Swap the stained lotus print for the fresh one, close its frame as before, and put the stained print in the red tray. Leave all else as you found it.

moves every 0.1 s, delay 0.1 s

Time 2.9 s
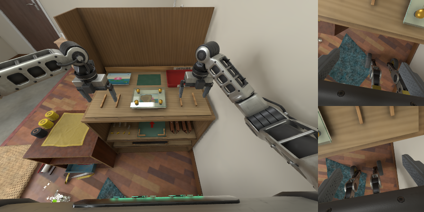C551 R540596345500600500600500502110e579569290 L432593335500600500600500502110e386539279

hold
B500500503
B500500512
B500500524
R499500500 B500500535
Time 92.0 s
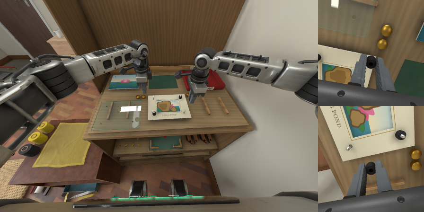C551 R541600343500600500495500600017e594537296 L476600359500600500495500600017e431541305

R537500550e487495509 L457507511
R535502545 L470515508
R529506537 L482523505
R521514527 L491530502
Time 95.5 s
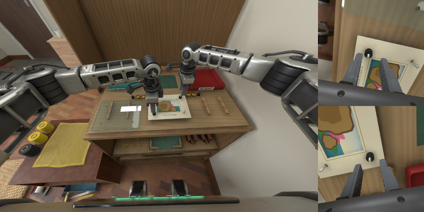C551 R530603358500600500495500600032e577539304 L491603329500600500495500600032e424545303

R500523500 L501523500
R500515500 L500514500
hold
hold
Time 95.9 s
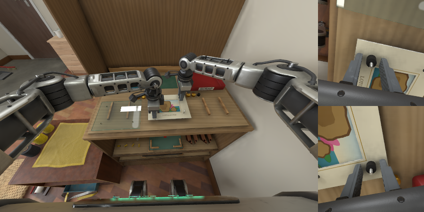C551 R529612357500600500495500600032e575543304 L492612328500600500495500600032e426549302

hold
R501500500500500500481 L499501501500500500481
hold
R500500500 L500500500
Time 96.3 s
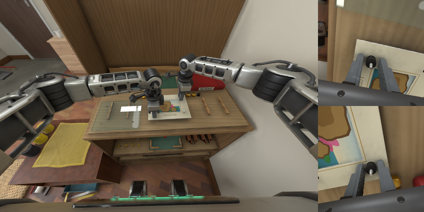C551 R530613357500600500495500600017e575543304 L492613328500600500495500600017e426550302

hold
R500497500 L500497500
R500491500 L500492500
R500484500 L500484500
R500478500 L500478500
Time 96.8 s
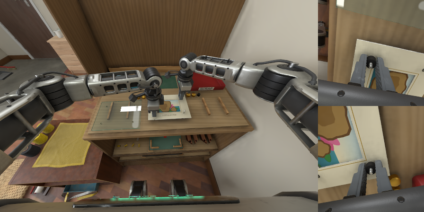C551 R530611357500600500495500600017e576543304 L492611328500600500495500600017e425549302

R503477501 L498477502
R507480503 L494480505
R519487506 L485486513
R534494511 L473494523
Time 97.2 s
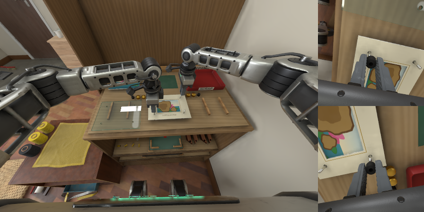C551 R531602358500600500495500600017e578539304 L491602329500600500495500600017e424545303

R548499515e517497494 L462499532
R556501518e517496493 L455500538
R557502519e512497495 L451500541
R552504517 L450501542
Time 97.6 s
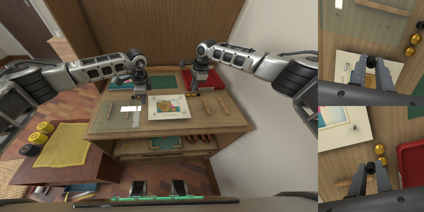C551 R550601364500600500495500600017e584537301 L476600342500600500495500600017e417542301

R540510513 L453502539
R525520508 L459504534
R512529504 L469510526
R505535502 L480520517
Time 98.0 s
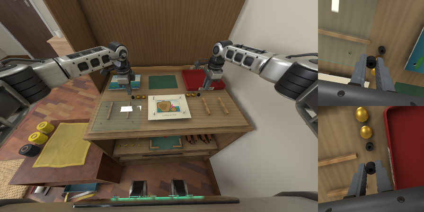C551 R567605369500600500495500600017e585539301 L456601358500600499495501600017e414541300

R502532500 L489530509
R500523500 L496535503
R500512500 L500531501
R499504500 L501522500
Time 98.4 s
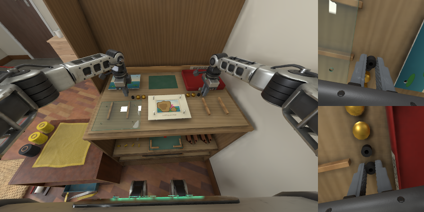C551 R569618370500600500495500600017e581545301 L450613363500600499495501600017e418545300

L501512500
L500505500
R500500500
hold
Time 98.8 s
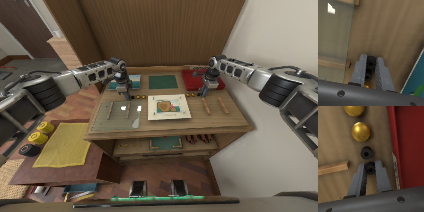C551 R568619370500600500495500600017e581546301 L451619363500600500495500600017e420548300

hold
R500500500500500500515 L500500500500500500515
hold
hold
hold
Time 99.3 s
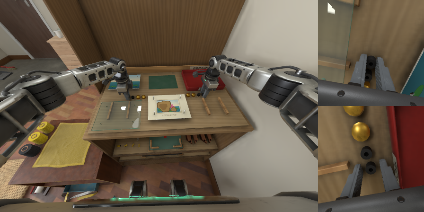C551 R568619370500600500495500600032e581546301 L451619363500600500495500600017e420548300

hold
hold
hold
hold
R500495500 L500494500
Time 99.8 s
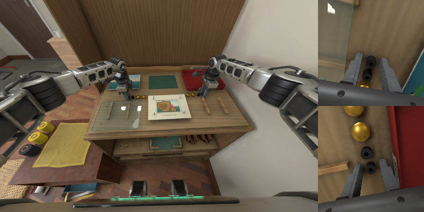C551 R568619370500600500495500600032e581546301 L451619363500600500495500600032e420548300

R500485500 L500483500
R499473500 L499470500
R498465499500501500500 L497461499
R493466497500504500500e511480499 L491463498
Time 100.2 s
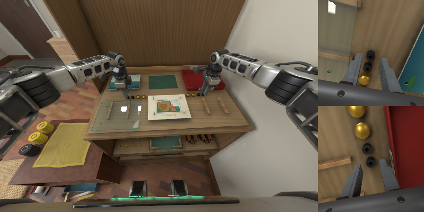C551 R568611370500600500495500600032e583543301 L450610363500600500495500600032e417545300

R485473495500508500500e507484500 L483473497
R474484491499515500500 L478485496
R462493487499521500500 L476493496
R453498483500527500500 L481498497
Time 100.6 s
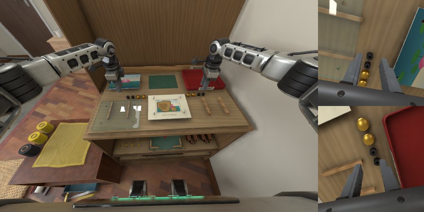C551 R560601367500600500512500599032e586537300 L443599362500600500495500600032e410539299

R447501481500530500500
R445502480500532500500e485502506
R444502480500533501500e481500508 L500500500
R444501480500533501500
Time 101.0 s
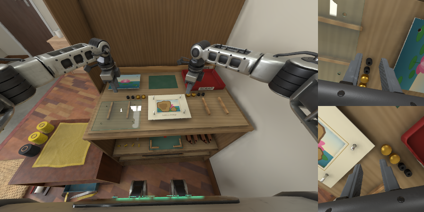C551 R537601359501600500553500585032e582538302 L439600362500600500495500600032e407539297

R443501479500533500500
R444501479500533500500
R444501480500533500500
R445500481500532501500e464501507
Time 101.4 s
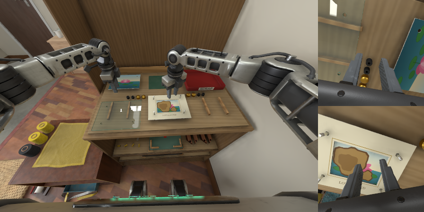C551 R513602350501600500586499551032e571539305 L439600361500600500495500600032e407539297

R447500481500530501500e464501505
R457500484500526500500
R469501489500519500500
R482501494500511500500
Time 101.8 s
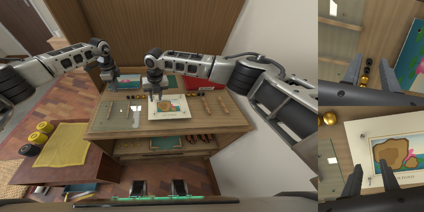C551 R493601343501600500599499512032e556540308 L439599361500600500495500600032e407539297

R492500497500505501500
hold
hold
hold
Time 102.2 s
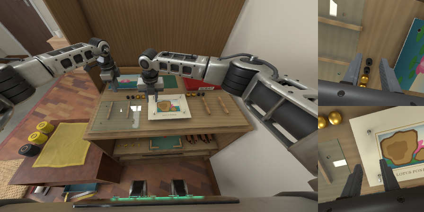C551 R489601342500600500600500505032e553541307 L439599362500600500495500600032e407539297

R500500500500500500528
hold
hold
hold
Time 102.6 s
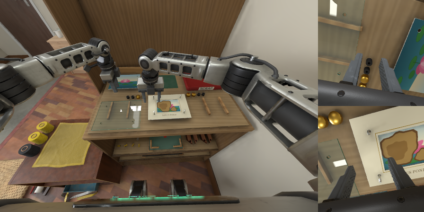C551 R489601342500600500600500505060e553541307 L439599361500600500495500600032e407539297

R500502500
R501509500
R501517500
R500521500500499500500
R500521500
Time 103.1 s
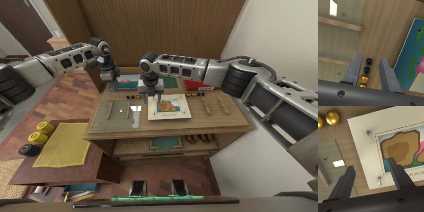C551 R489605342500600500600500505060e552543307 L439599361500600500495500600032e407539297

R500518500
R500513500
hold
R500502500
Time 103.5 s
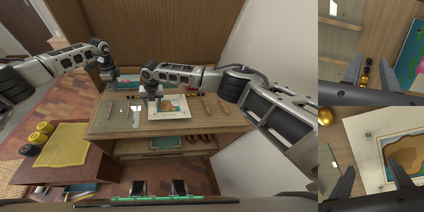C551 R489613342500600500600500506060e551547306 L439599361500600500495500600032e407539297

hold
hold
R500500500500500500484
hold
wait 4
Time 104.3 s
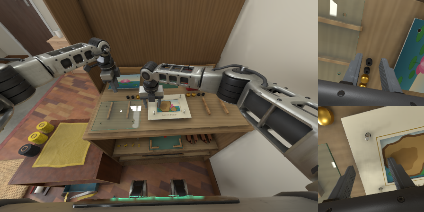C551 R489613342500600500600500506060e551547306 L439599361500600500495500600032e407539297

hold
hold
R500497500
R500491500
R500483500
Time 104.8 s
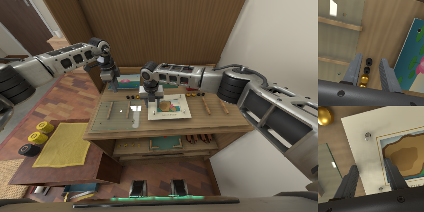C551 R489613341500600500600500506047e551547306 L439599361500600500495500600032e407539297

R500477500
R502476500e504486503
R507479501e507486503
R517487501e517492501
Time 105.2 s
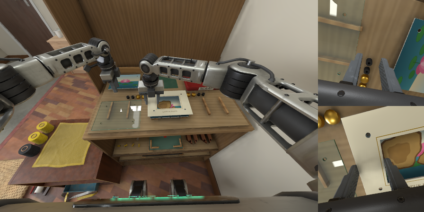C551 R490604341500600500600500506047e553543307 L439599361500600500495500600032e407539297

R530494501e527496500
R543498501
R553500502
R559500502
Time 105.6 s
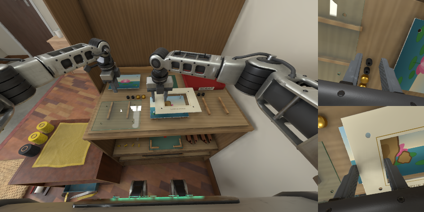C551 R502601342500600500600500506047e565540307 L439599361500600500495500600032e407539297

R561500502
R561500502499501499500e544496483
R560501502e541494481
R557501502e537494480
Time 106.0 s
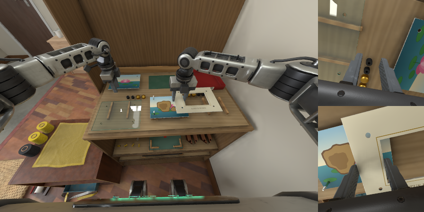C551 R527601343500600500600500506047e585540300 L439599361500600500495500600032e407539297

R552503501
R540507501
R526514501
R513521501
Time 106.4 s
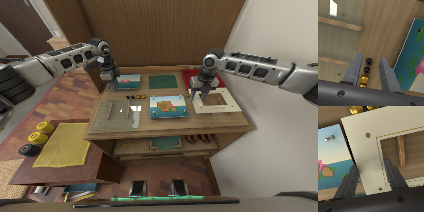C551 R549602343500600500600500505047e599538292 L439599362500600500495500600032e407539297

R505526500
R501525500
R500518500
R499510500
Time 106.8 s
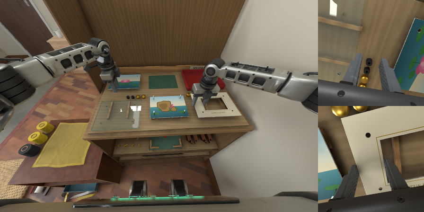C551 R553612343500600499600500505047e599543291 L439599361500600500495500600032e407539297

R500504500
R500501500
hold
hold
R500500500500500500513
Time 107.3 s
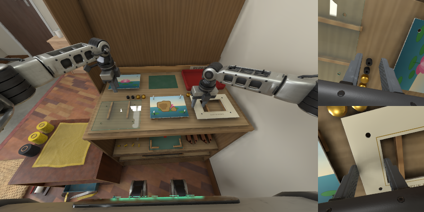C551 R552615343500600500600500505047e599544291 L439599361500600500495500600032e407539297

hold
hold
hold
R500494500
R500483500
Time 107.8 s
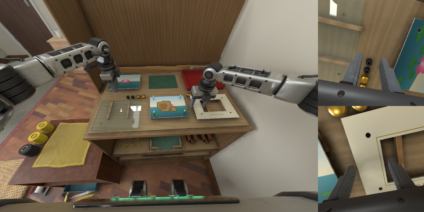C551 R552615343500600500600500505060e599544291 L439599361500600500495500600032e407539297

R497475498501496501500
R490473495503489502500
R482475491505478503500e507486497
R473479486508467503500
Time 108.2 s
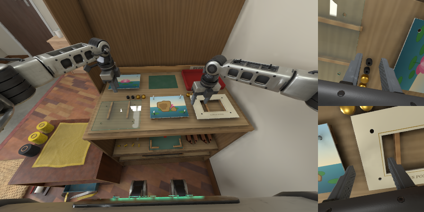C551 R550606342499600502599501513060e601541290 L439599361500600500495500600032e407539297

R467482482512461502500
R464484481515458501500
R464487481518459497500
R463491481523462492500
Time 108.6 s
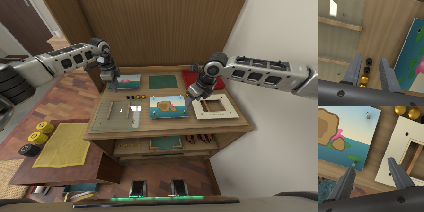C551 R537598336491598516578497562060e603537289 L439599362500600500495500600032e407539297

R464495480528468487500
R467499481533475484500
R469503482537481482500e461509526
R471505483540486483500e446517528
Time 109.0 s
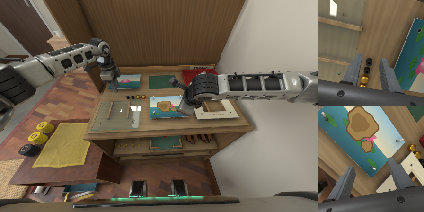C551 R523595327494587550537456582060e597539293 L439599362500600500495500600032e407539297

R472505484542489485500
R472506484542491486500
R476509486537493489500e445544500
R482514490529494493500e471547486
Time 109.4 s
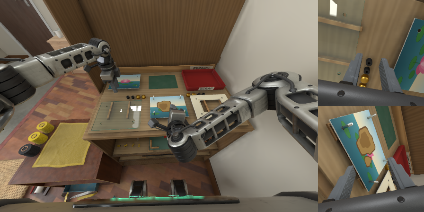C551 R510598320498545589508411545060e572550303 L439599361500600500495500600032e407539297

R490519496519496496500e493543480
R496521501511498498500e502532481
R499517503505500500500e504519487
R500509502e502508494 L500500500
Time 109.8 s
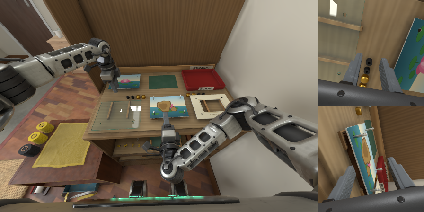C551 R505606317495515599499401515060e565567296 L439599361500600500495500600032e407539297

R500502501500500500500
hold
hold
R500502507500500500490e506502497
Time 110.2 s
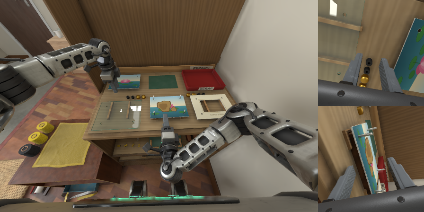C551 R505608318495514599499401514060e565569295 L439599361500600500495500600032e407539297

R499503514e510505494
R500503516e511506493
R499502514e510506494
R499501512e508504495
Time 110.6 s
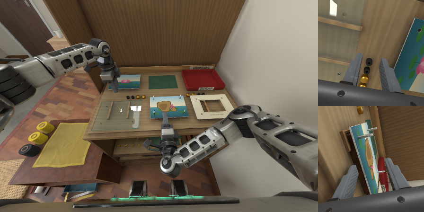C551 R505609322495514599499401514050e568571293 L439600361500600500495500600032e407539297

R499501509e506503496
hold
R500500501
hold
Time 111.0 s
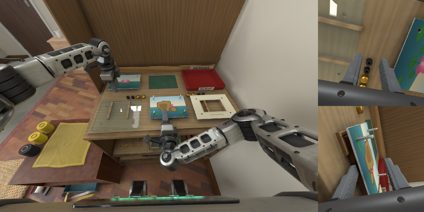C551 R505609326495514599499401514050e571573291 L439599361500600500495500600032e407539297

hold
R500500500500500500460 L500500500500500500540
R500500500500500500460 L500500500500500500540
R500500500500500500460 L500500500500500500540
R500500500500500500485 L500500500500500500522
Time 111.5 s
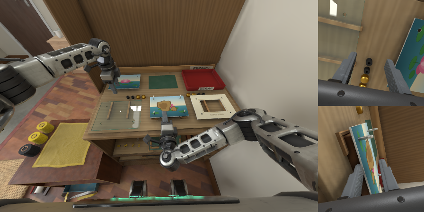C551 R505609326495514599499401514015e571573291 L439599361500600500495500600068e407539297

hold
hold
R500499500501500500500 L500501501501499499500
R500494500505500500500e502504496 L501507505504497494500
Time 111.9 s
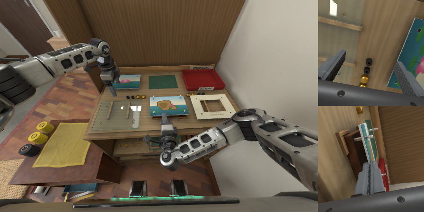C551 R505609326495514599499401513002e571573291 L439599362500600500495500600090e407539297

R500487499509500501500e504508492 L501514510509493488500
R500478499508500501500e509508491 L502517516515486481500
R500472501e513505491 L503514520519481476500
R501472506e514500494 L505507521520479474500
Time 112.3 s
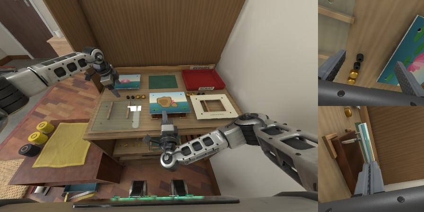C551 R505602326495504600500400504002e572575288 L440605367519597517478487597090e402544293

R501475513498500500500e511494501 L507500520520478473500
R502483526495500499500e510486508 L512494516518478472500
R504489540492500499500e510481512 L517489512516479471500
R505492553490500499500e510477513 L526484505514482469500
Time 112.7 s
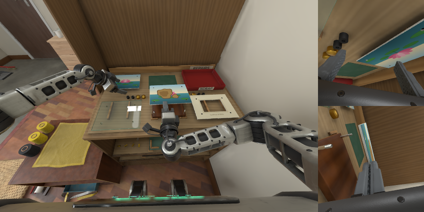C551 R506593334495509599499400509002e578573288 L444605374543574552442479579090e392552282

R506493560488500499500e508474514 L532480497511485466500
R507492562487500500500e505472515 L534475488507488462500
R509492561487500500500e503474514 L532472482502489459500
R517494556488500499500e506476510 L524469483498489457500
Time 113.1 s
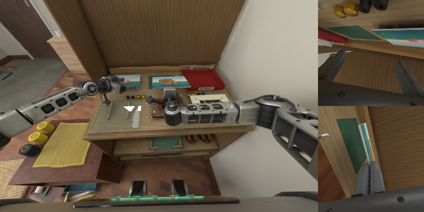C551 R508590360495527596499404527002e580562294 L457596372559539570422506562090e389560273

R526496549490500499500e510478505 L515467488495488455500
R539499540492500500500e519481499 L503472497491485457500
R550502531494500500500e526484493 L494479505487482459500
R558504524495500499500 L485487513484479462500
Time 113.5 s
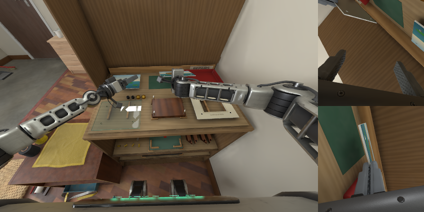C551 R521589379495540592498408540002e585553297 L461583368558508581432560542090e389568265

R561505519496500499500 L479497515481476464500
R562505517497501500500 L474507515480474468500
R561505516497501500500 L473515512480473473500
R557505515e520488487 L473521508479472477500
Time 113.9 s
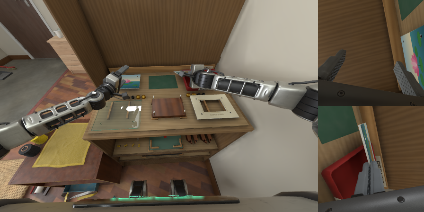C551 R547591388496545589498411545002e598548290 L452583374529510595465594501090e389564269

R550506512498500500500 L475524503479473480500
R535511509498500500500 L481523498482477485500
R520516505 L486520496485482489500
R508520502 L492521501491489494500
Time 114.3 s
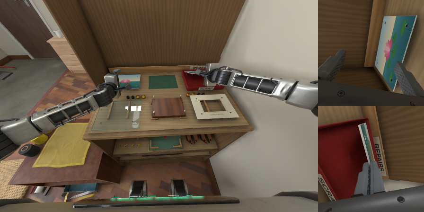C551 R566594392495548588498412548002e604544286 L443593375500533594496594467090e392565272

R503519500 L497522509
R500513500 L499522512
L499519511500500500500
L500512506
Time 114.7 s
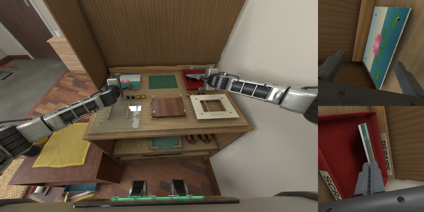C551 R567601393496548588498412548002e603548286 L441602378495538592502593462090e396568274

hold
R500500500499500500500
hold
hold
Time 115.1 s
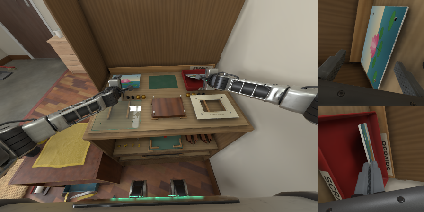C551 R567601393496548587498412548002e603548286 L442604379495538592502593462090e398570275

R500501499500500500528
hold
R500500500
hold
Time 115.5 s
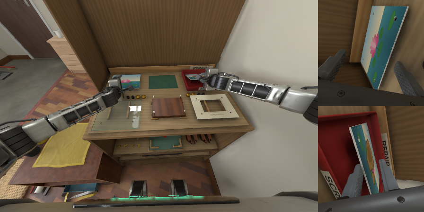C551 R567601392496548588498412548030e603548286 L442604379495538592502593462090e398570275

R500501501499500500500 L499500501
R500506502492500500500 L498502506
R500512504485500499500 L497504511500501500500
R500515504480500499500 L498504512
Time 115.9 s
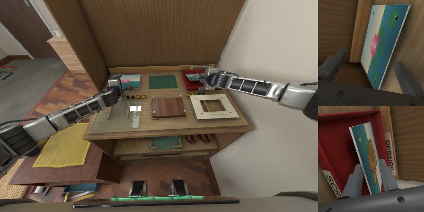C551 R567603393496555584498416555030e602546288 L441604381495538592502593462090e398570275

R501518501478501498500e479486519 L499503510
R501518499479501499500e479499515 L500503508
R499519495479500500500e479505512 L500503508
R499512492481499500500e483503509 L499503508
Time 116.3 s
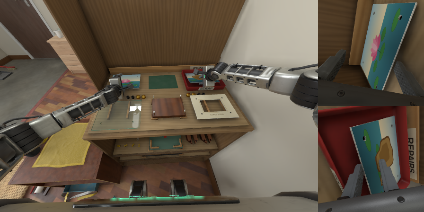C551 R567610394498577563497437577030e593540296 L440606385496538592502593462090e400570277

R498502487483499499500
R499491485485500499500
R500476486487500499500
R500467487488500500500
